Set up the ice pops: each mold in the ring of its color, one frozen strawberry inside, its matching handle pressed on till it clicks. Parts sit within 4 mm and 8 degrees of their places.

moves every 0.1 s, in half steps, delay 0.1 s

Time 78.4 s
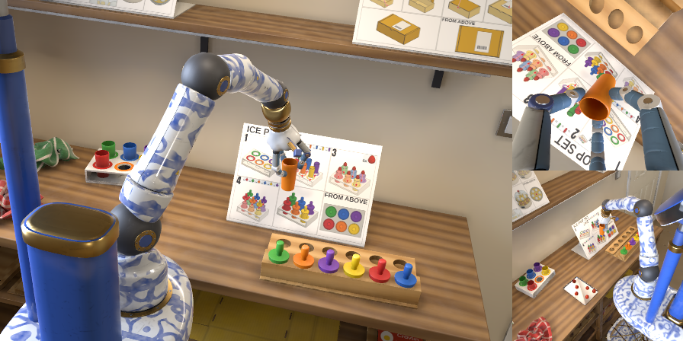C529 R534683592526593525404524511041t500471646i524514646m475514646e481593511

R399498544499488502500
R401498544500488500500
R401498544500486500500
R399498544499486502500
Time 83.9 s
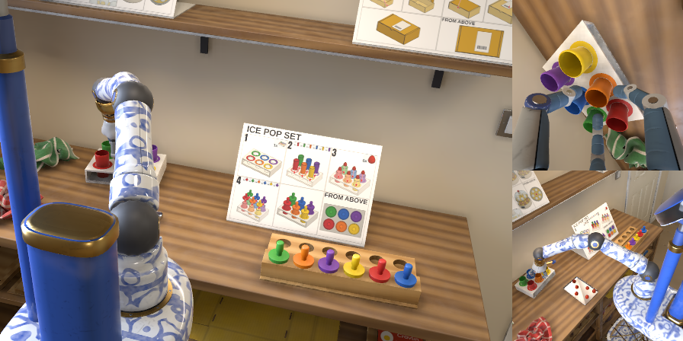C529 R411710641511594531407521469054t500465647i530517647m470517647e439622551

R510506405489530508500
R510510405489532508500
R510512409489532508500
R509512413489534508500
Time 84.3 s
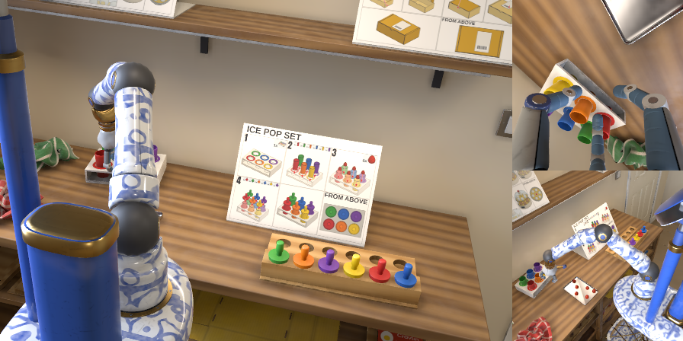C529 R414711618511597523401513492054t500465647i530517647m470517647e441610542

R509514418489534508500e511470472
R509514418489534508500
R510514418489534508500
R509514418489534508500
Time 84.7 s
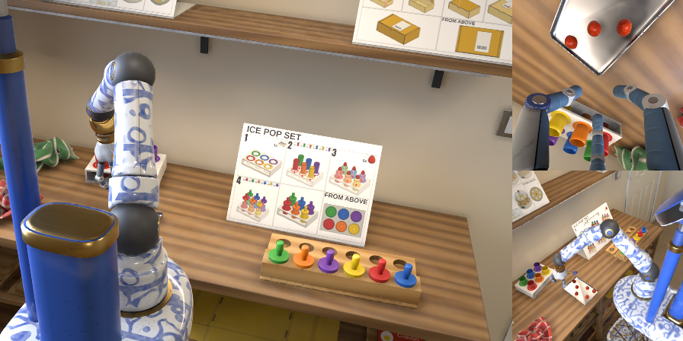C529 R415714602510598515401508514054t500465647i530517647m470517647e443603535

R509514418489534508500
R509514416490532511500
R511516412490532511500
R510518409489532508500
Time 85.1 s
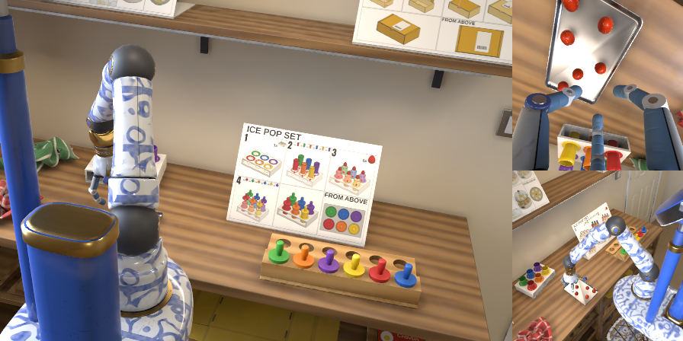C529 R417717583505600508408502538054t500465647i530517647m470517647e444597528

R509522407489532508500
R509526416492526507500
R507528435493518505500
R504522460496512503500
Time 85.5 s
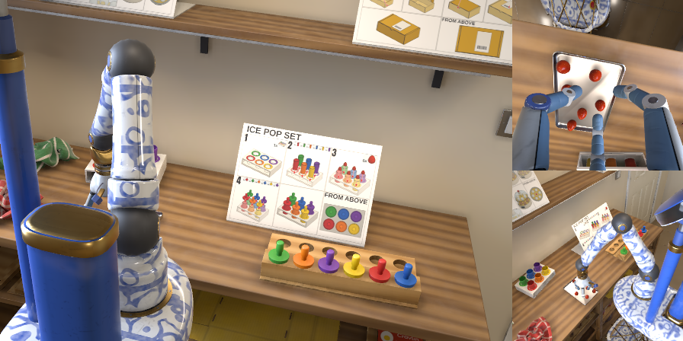C529 R419722563501600502418500557054t500465647i530517647m470517647e445594523

R502510483497506501500
hold
hold
hold
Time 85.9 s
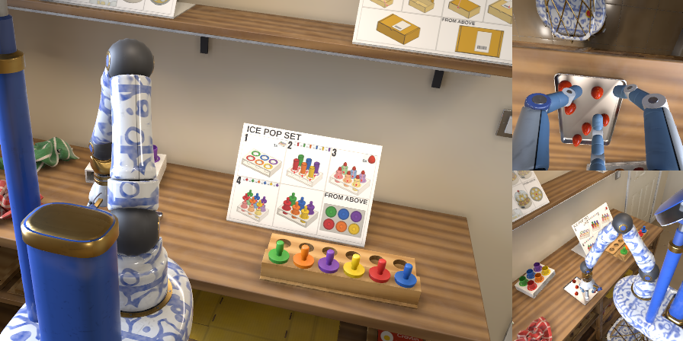C529 R419724560500600500420500560054t500465647i530517647m470517647e444594523

R503514508t500506500i495497500m505497500
R506530514t500510500i491495500m509495500
R503538512t500504499i495497499m505497499
R500540504t500501500i499499500m501499500
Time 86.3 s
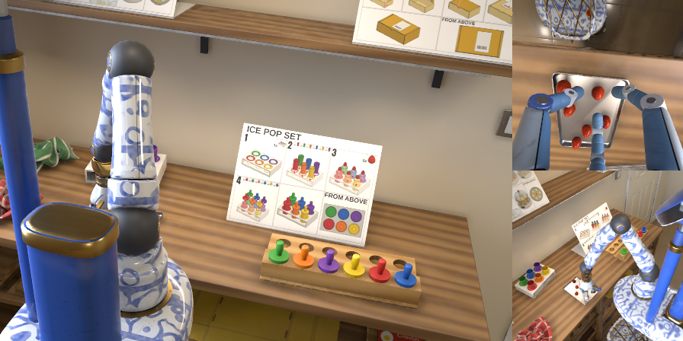C529 R420730562500600500420500560039t500473647i524514647m476514647e443597528

R500534500t500503500i497498500m503498500
R502526501t500505499i495497499m505497499
R502514501t500501500i498499500m501499500
R501506498t500501500i498499500m502499500
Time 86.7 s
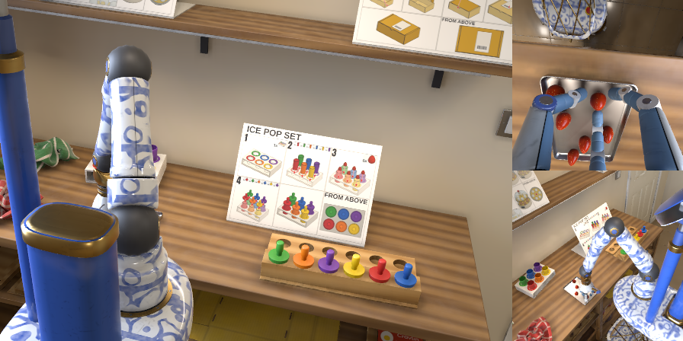C529 R420735562500600500420500560033t500475646i521512646m479512646e441600532

Rt500505499i494497498m506497498
Rt500509497i489494495m511494495
Rt500509497i488493495m512493495
Rt500507498
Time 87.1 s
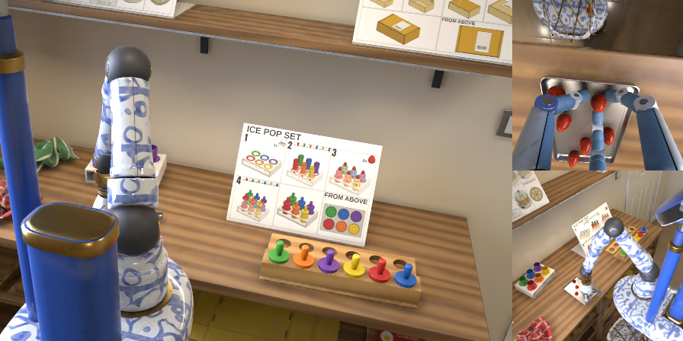C529 R420736562500600500420500560021t500481644i515509644m485509644e441600532

R499498502t500504499i495497498m505497498
R501482507
R506464516
R519454540
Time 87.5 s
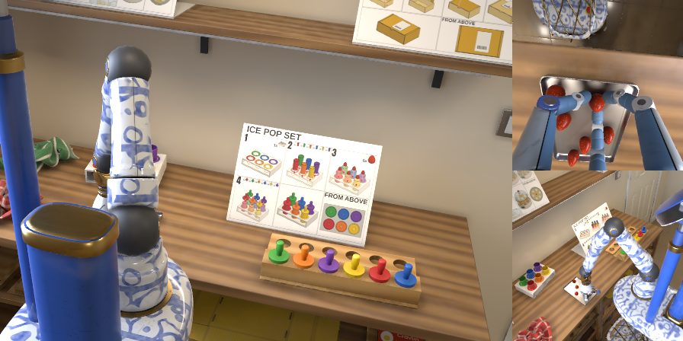C529 R420732564500600500420500560020t500481645i515509644m485509644e443598530

R528454567
R534458581
R536460586
R537464589
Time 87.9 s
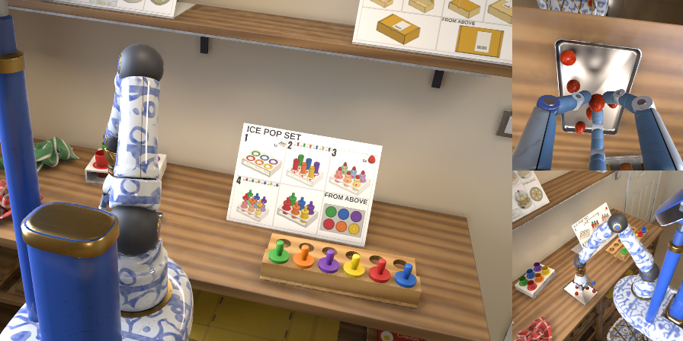C529 R427723578500600500420500560020t500481645i515509644m485509644e451599531

R539466590
R539468590
R537468589
R536468591
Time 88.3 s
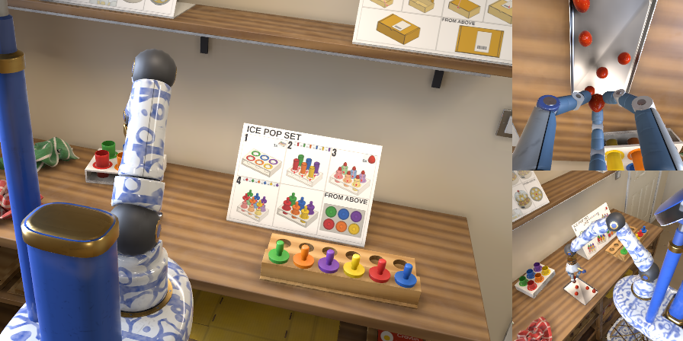C529 R435716598500600499420500560020t500481645i515509644m485509644e456604538

R538468592
R539470590
R539470590
R539474590
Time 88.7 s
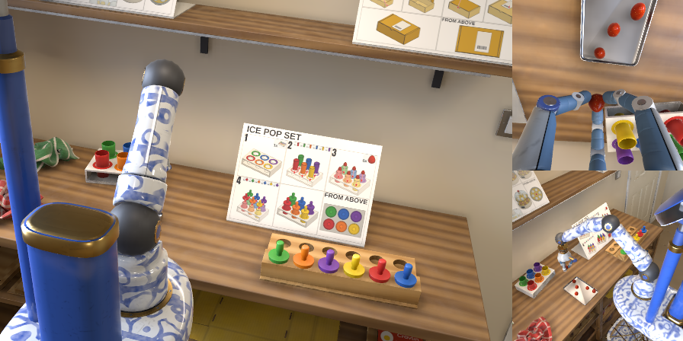C529 R444709618500600499420500560020t500481645i515509644m485509644e459614547

R535478588
R530490572
R520502552
R509504527
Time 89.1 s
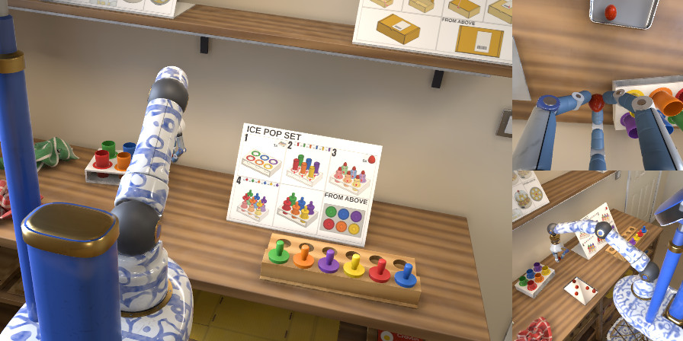C529 R451705635500600499420500560020t500481645i515509644m485509644e459629556

hold
hold
R500498500
Ri496497498
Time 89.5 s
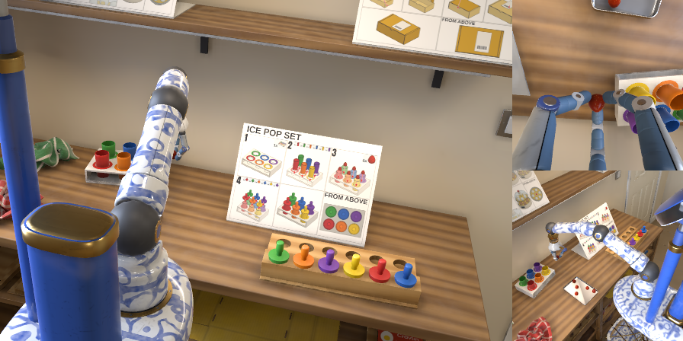C529 R452706637500600500420500560020t500481645i515509644m485509644e459630557

hold
B500504500
Rt500505498 B500513500
B500522500
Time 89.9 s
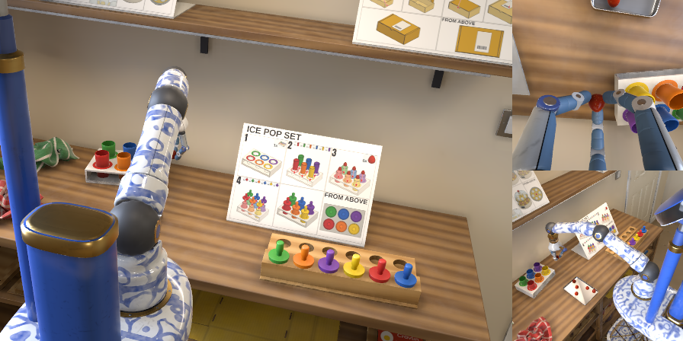C529 R450706637500600500420500560020t500481645i515508644m485509644e456630557

B500529500
B500536500
B500542500
B500547500
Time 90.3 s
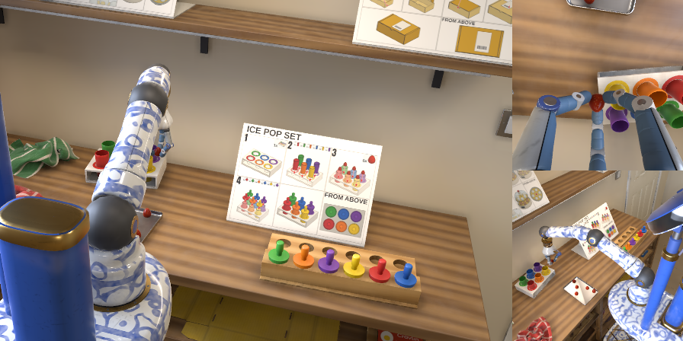C529 R432706641500600500420500560020t500481644i515508644m485509644e441630561

B500549500
Rm505498498 B500550500
B500550500
Ri495498498 B501547499
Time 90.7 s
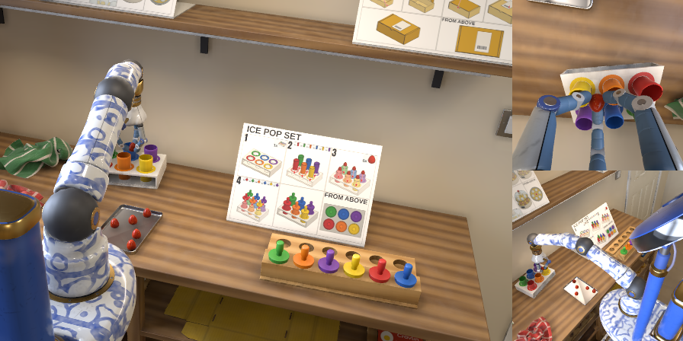C529 R413706646500600500420500560020t500481644i515508644m485509644e420630566

B501543500
B500538500
Ri495497498 B500531500
B500523500
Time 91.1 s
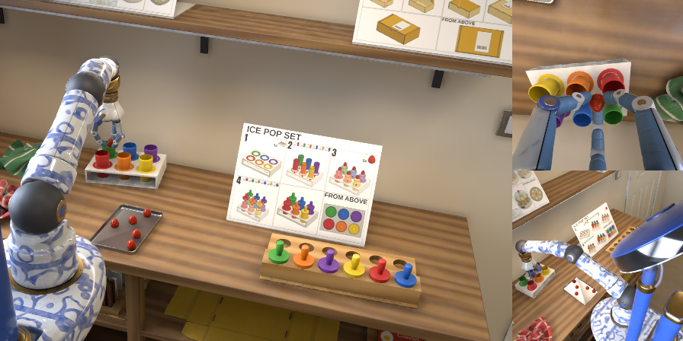C529 R395706650500600500420500560020t500481644i515509644m485509644e404630570

B500514500
Rm504497498
hold
hold
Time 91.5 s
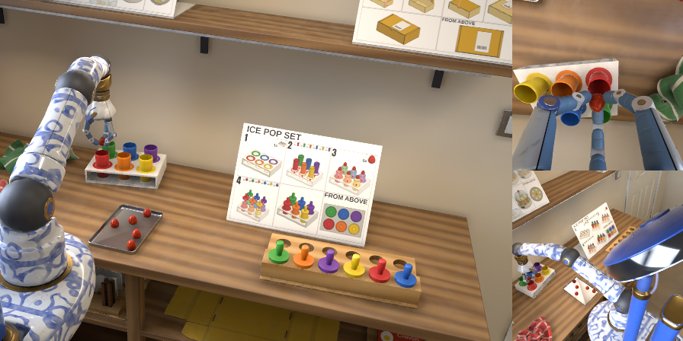C529 R393706650500600500420500560020t500481644i515509644m485509644e400630570

hold
hold
Rm505497498
hold
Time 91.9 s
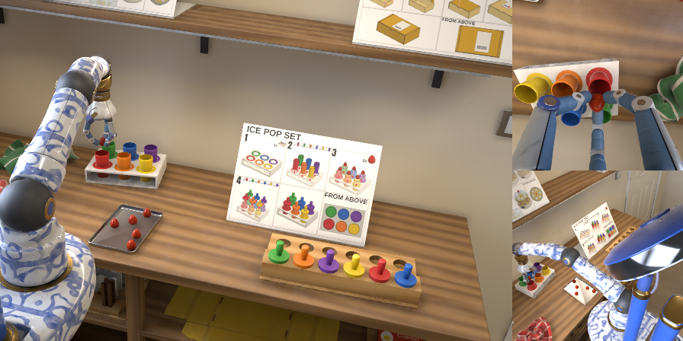C529 R393706650500600500420500560020t500481644i515509644m485509644e400630570

hold
R495518497t500503499i496498498m503498498
R489534495t500501500i499499500m501499500
R492532498t500499500i501500500m499500500
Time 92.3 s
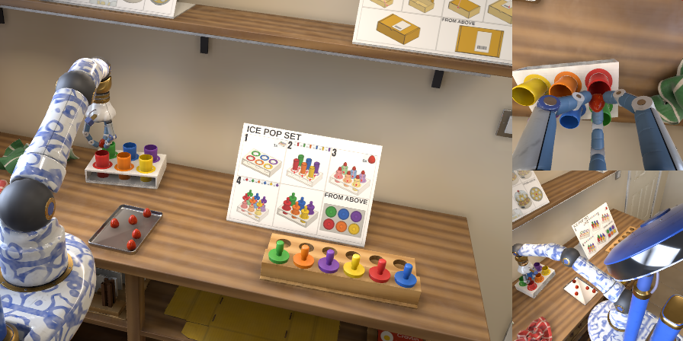C529 R392709650500600499420500560021t500481645i515509644m484509644e400631571

R498520499t500499500i501501500m499501500
Rt500498500i502501500m498501500
Rt500498500i502501500m498502500
Rt500493500i507504500m494504500
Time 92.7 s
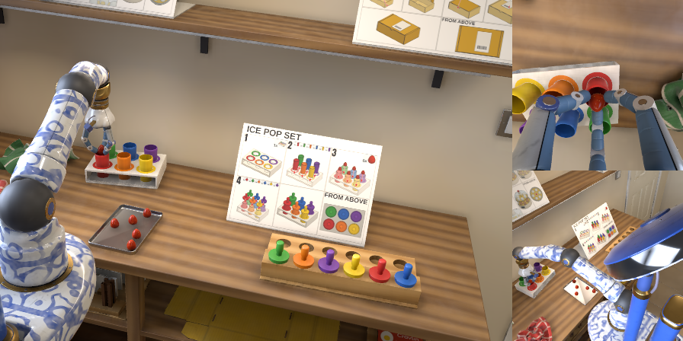C529 R392712650500600500420500560025t500479645i517510645m482510645e400631571

R501496498t500491501i510506501m491505501
R506482487t500491502i509505502m491505502
R513466473500498500500t500494501
R527470444500496500500i503502501
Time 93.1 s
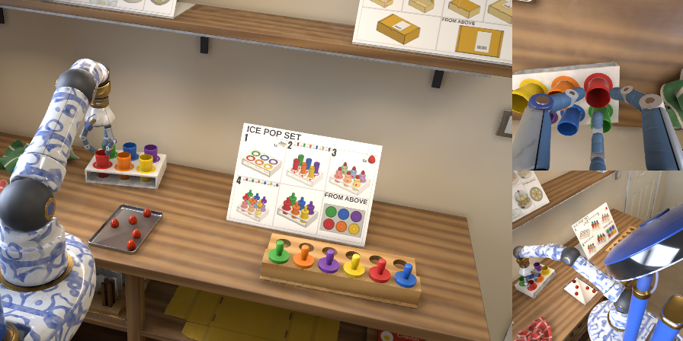C529 R393708647500600500420500560046t500469646i526515646m473515646e401626568

R537484418500494500500i502501500m498501500
R543498405500492500500
R545506402498490499500
R547512403498490499500
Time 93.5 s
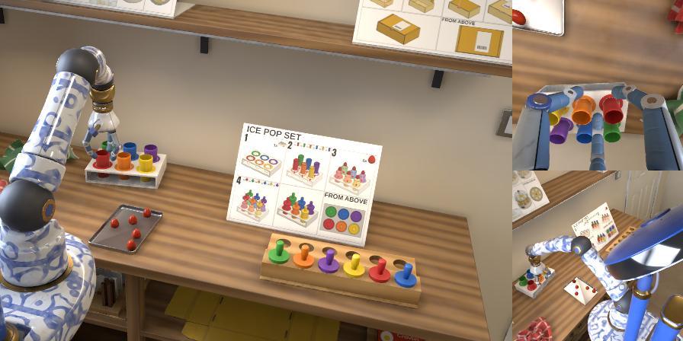C529 R402707627500600501417500555049t500467646i528516646m472516646e408608554

R546516404497490501500
R546518404497490501500
R546518404498490499500
R546518404498488499500
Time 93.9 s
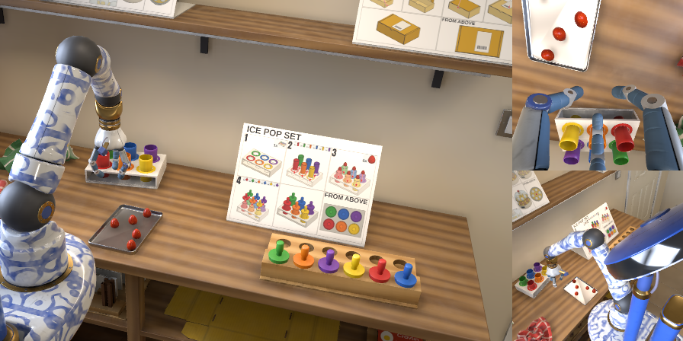C529 R412711606500600501413499549050t500467646i528516646m472516646e413598541

R546518404498488499500
R546518404498490499500
R546518404498490499500
R546518404498490499500
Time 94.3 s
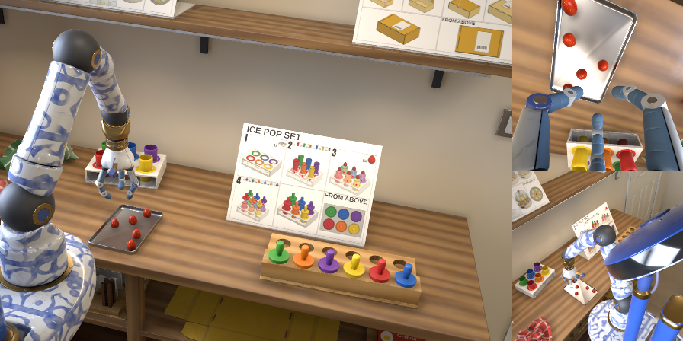C529 R422715585500600501409499541050t500467646i528516646m472516646e415592529

R546520404498490499500
R545524406498490499500
R542526412498492499500
R535526428498494499500
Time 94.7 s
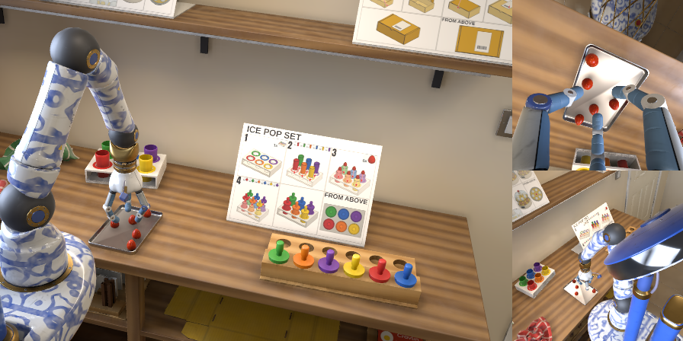C529 R431721564500600501406499534050t500467646i528516646m472516646e418590520

R526526446
R514518471
hold
R500500500498500499500
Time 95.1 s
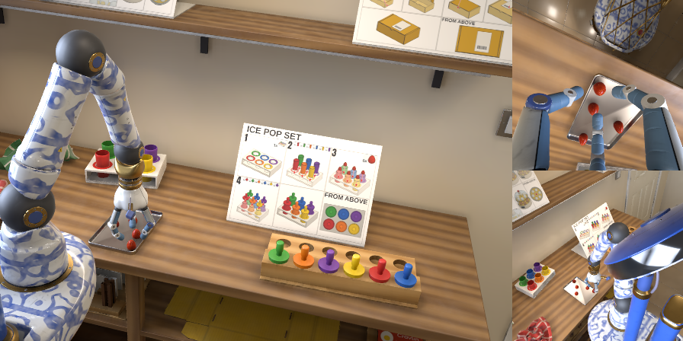C529 R435725556500600501406500533050t500467646i528516646m472516646e421590519

hold
R500502500500498500500t500502500i498499500m502499500
R496514500500490500500t500504500i496498500m504498500
R493528501500482500500
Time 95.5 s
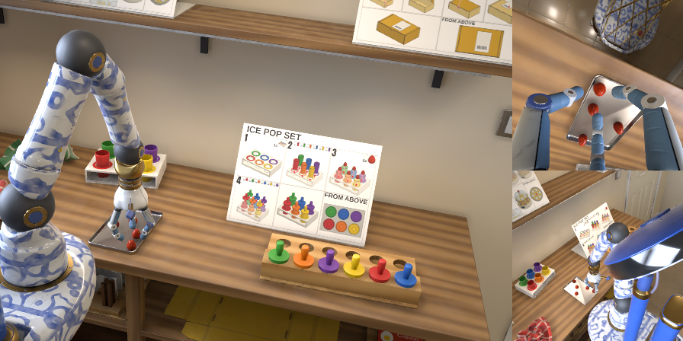C529 R434726556500600500404500529046t500469646i527516646m473516646e421591521

R495538502500486500500t500504500i496498500m504498500
R497540501500492500500t500504500i496498500m503498500
R500534500t500504500i496498500m503498500
R500526500t500501500
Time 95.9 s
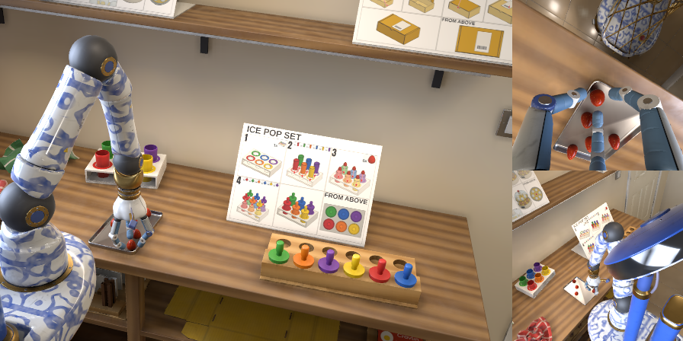C529 R434734557500600500402500522034t500474646i519513645m477513646e425595528

R499516497t500504499i497497499m506496498
Rt500505498i499497499m507496497
Rt500508498i498496499m508496497
Rt500508498i498496499m506497498
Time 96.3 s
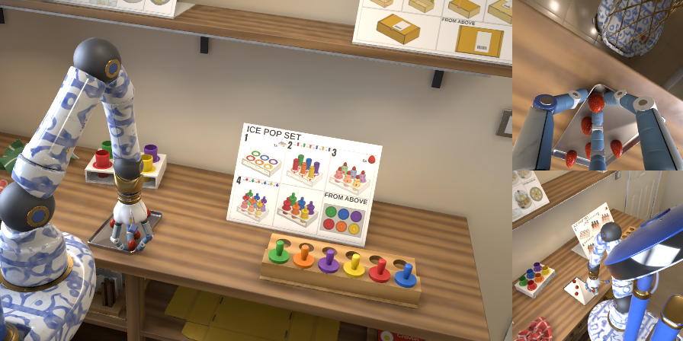C529 R434736556500600500402500522025t500476646i514510643m483510644e426597529

Rt500508498i497496499m506497498
Rt500508497i496496498m505496498
R500496500
R498476504
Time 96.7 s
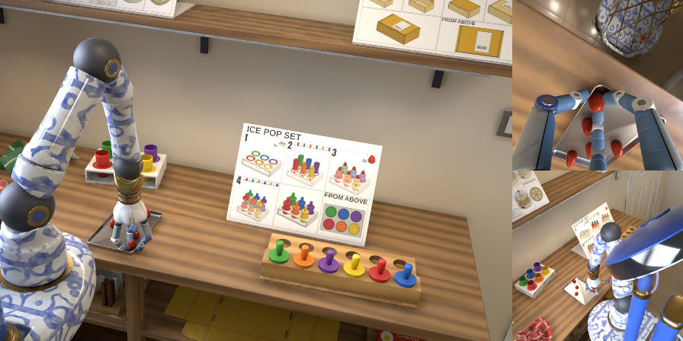C529 R434735557500600500402500522023t500477646i514509643m485510644e426596529

R496452513m505495498
R489440541
R480442568
R475452588i495497498
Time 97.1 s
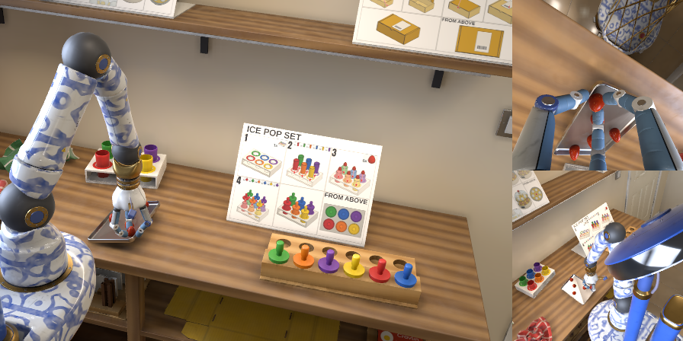C529 R431724565500600500403500522023t500477646i514509643m485510644e421592524

R474464596
R474472601t500505499i495498499m505496498
R474474601
R473474598i496498499m504497498
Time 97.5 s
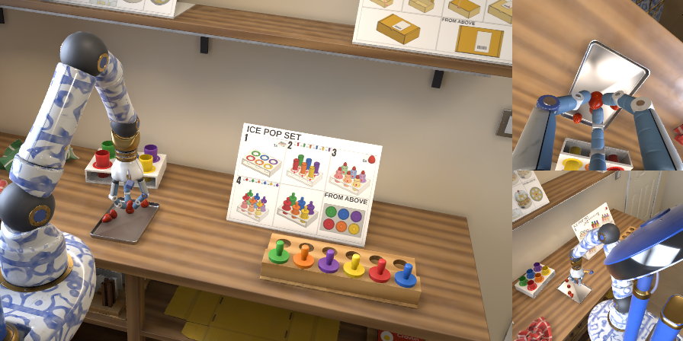C529 R426717587500600499403500522018t500480645i512509644m486508644e419595532

R473476598t500503499i498499499m502498499
R473476598502500501500i497498498m503497498
R474476601t500504498m505496497
R474474601t500505498i495496497m506496497
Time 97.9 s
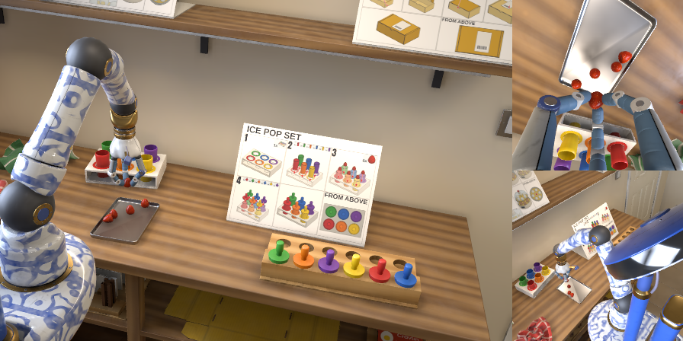C529 R420712609500600499403500522019t500480645i512509644m485508644e419602543

R473474598
R473476598t500506498i494496497m507496497
R473476598
R475480599
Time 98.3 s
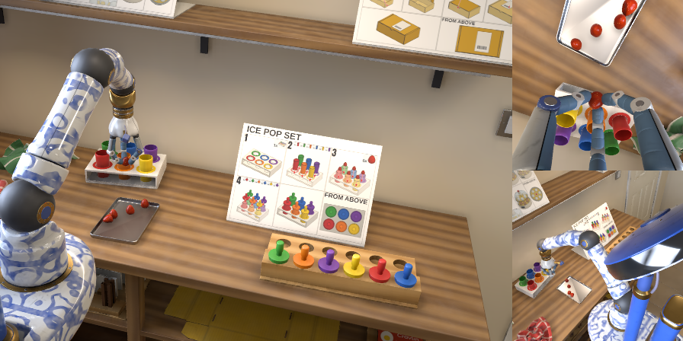C529 R415706631500600499403500522018t500480645i511509644m486509644e416613556

R476484595
R481496577
R487508554
R495508529
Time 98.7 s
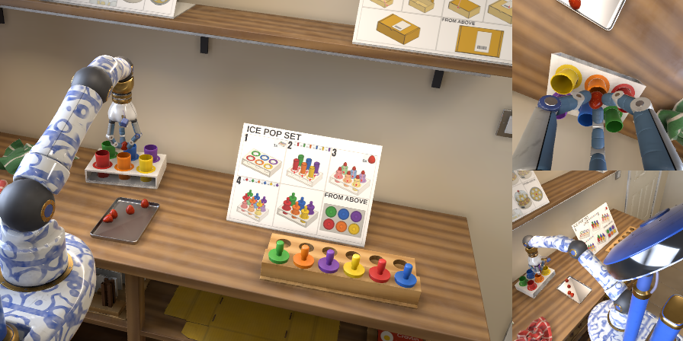C529 R410705648500600499402500522018t500481645i511509644m486509645e411628568

Rt500504498i496498498m505496497
R500500500t500503499i497499499m504497498
hold
R500504500t500502499i498499499m503498498
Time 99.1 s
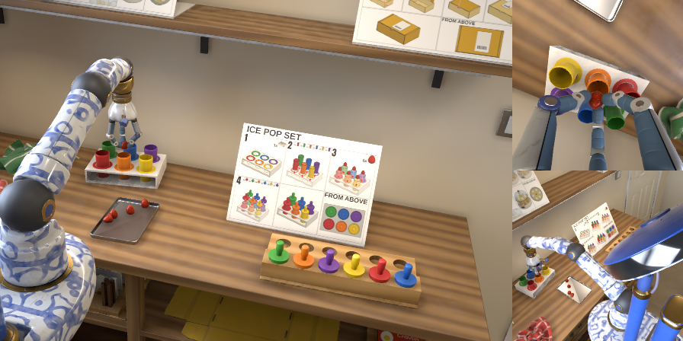C529 R410705649500600500402500522018t500480646i512509644m486509645e410630569

R496520498t500501500i499499500m501499500
R492534498t500499500i500500499m499500500
R494530499i501501500m499501500
R498520499t500498500i502501500m499501500
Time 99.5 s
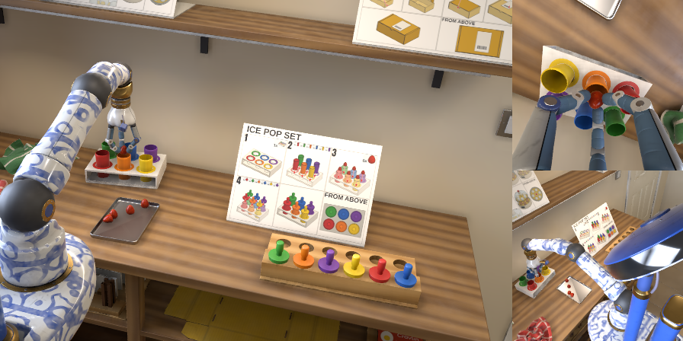C529 R409711649500600500403500522021t500479646i512510644m485509645e410631569

Rt500498500i502501500m498501500
Rt500494500i507503501m494503500
Rt500490500i512506502m489506501
R501498498i512505502m490506501
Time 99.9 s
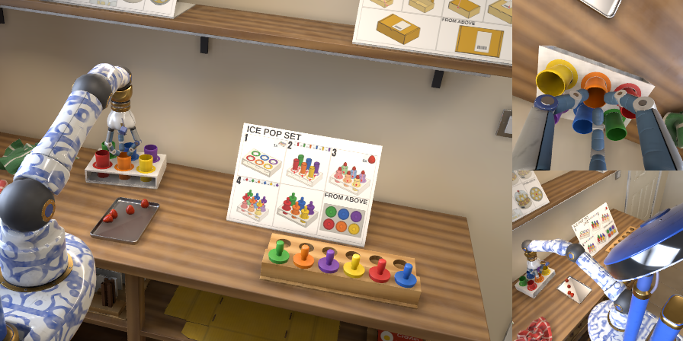C529 R409712649500600500403500522033t500473646i519513645m479512645e410631569

R503484488502502501500i509504501m493504501
R508474475502506501500t500498501i505502501m496502501
R515484450504516500500i503501501
R524504427508526502500
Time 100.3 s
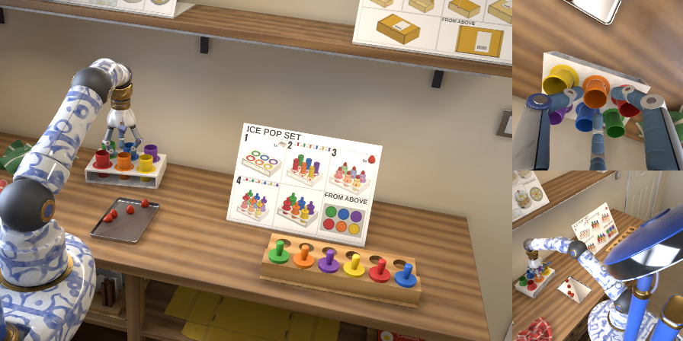C529 R411709643500600503404500528049t500467647i527516646m472516647e412622563

R526514417510532503500
R525518421513534502500
R523520425511534501500
R522520426510534503500
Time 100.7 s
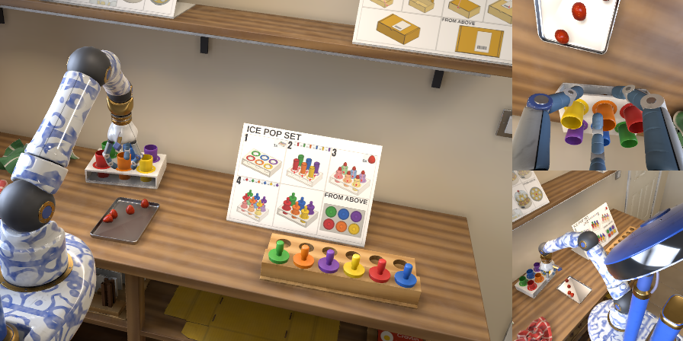C529 R416713626501599512414495551049t500467647i528516647m472516647e414606550

R524520427510534503500
R521520428510532503500
R523522425511534501500
R524526423511532501500
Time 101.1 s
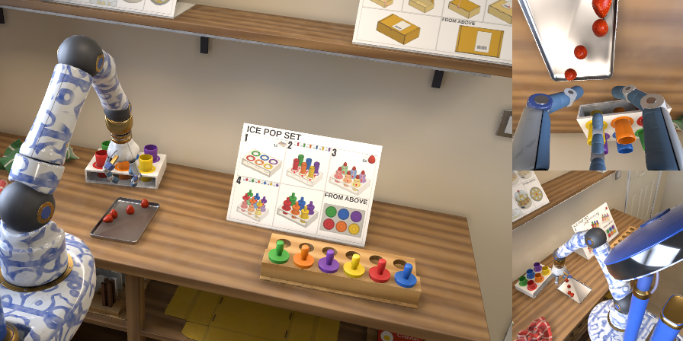C529 R422718607505597522433487573049t500467647i528516647m472516647e413598540

R518532435508526502500
R514536453506520501500
R507524477
hold
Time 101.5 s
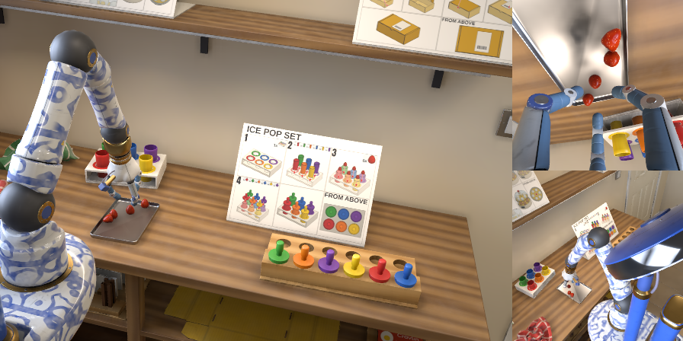C529 R424724599507596526442483579049t500467647i528516647m472516647e411596538

R501500498
hold
R500502500t500504500i497498500m503498500
R500518500t500506500i495497500m504497500
R499536502500502500500t500506500m504497500
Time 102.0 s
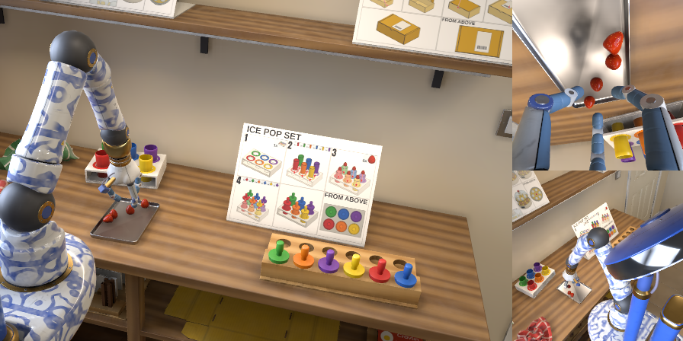C529 R424726599507597525441484579044t500471647i526515647m474515647e411597539

R499542502t500506500i495497500m505497500
R500538500500500500500t500506500i495497500m505498500
R501528498t500506500i495497500m505498500
R500518500t500506500i495497500m505497500
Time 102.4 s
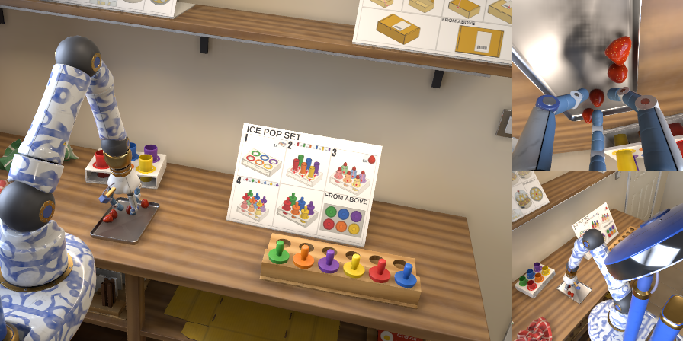C529 R424734599507597525442484580030t500478647i520512647m479512647e411602546

Rt500506500i495497500m505497500
Rt500504500i495497500m505497500
R499504502t500504501i495497500m505497500
Rt500502499i496497498m504497498
Rt500505497i492495495m508495495
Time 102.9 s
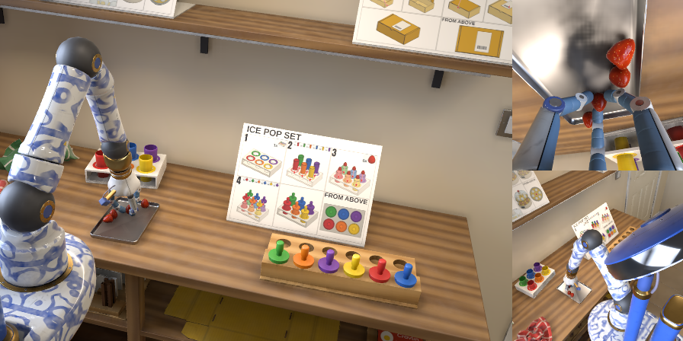C529 R424734599507597525442484580021t500484647i516510648m483510648e411602546

Rt500507496i488493493m512493493
Ri489494494
R499500502
R499482506m510495495
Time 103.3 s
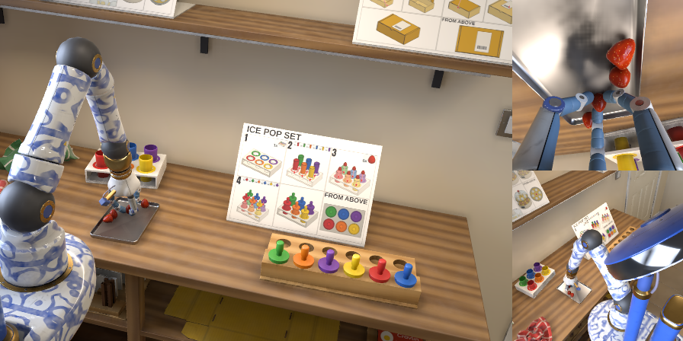C529 R424735599507597525442484580019t500485646i515509646m484509646e411602546

R500460518
R504448542
R505446569
R504448584
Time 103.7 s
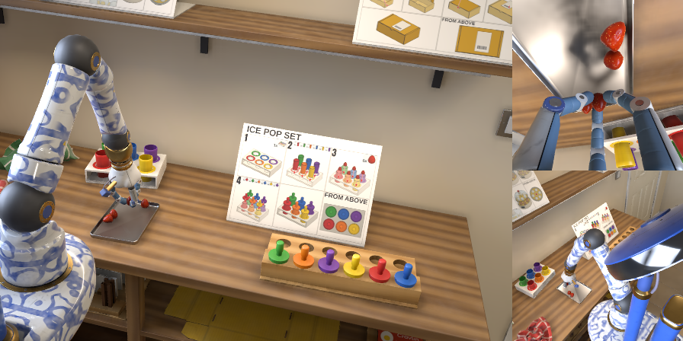C529 R425725608507597525442484580018t500485646i515509646m484509646e412600543

R504450588
R506452589
R507456592
R506456594i490493495
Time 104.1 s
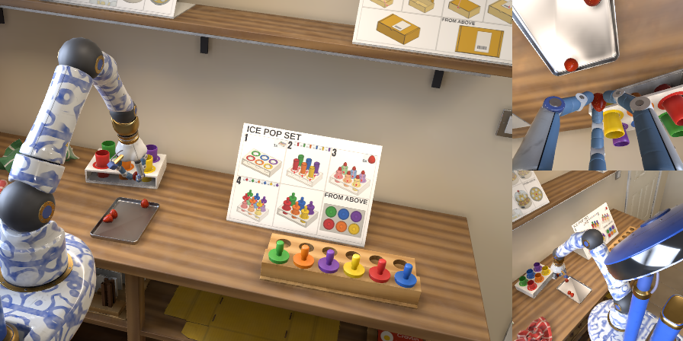C529 R426715626507597524442484580018t500485646i515509646m484509646e413604548

R506458594
R506460594
R505462596
R505468596
